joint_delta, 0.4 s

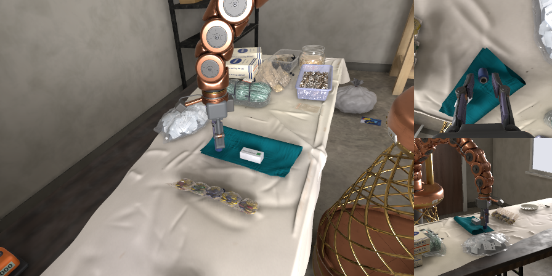R joints -21 18 -1 18 2 17 168, 603 228 44, 0 0 -100, 56 -83 0, 37. Torso joints 533. Camera 327 738 457, 43 -70 -57, -88 -46 -10

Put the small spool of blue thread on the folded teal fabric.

R505466495500508533498539
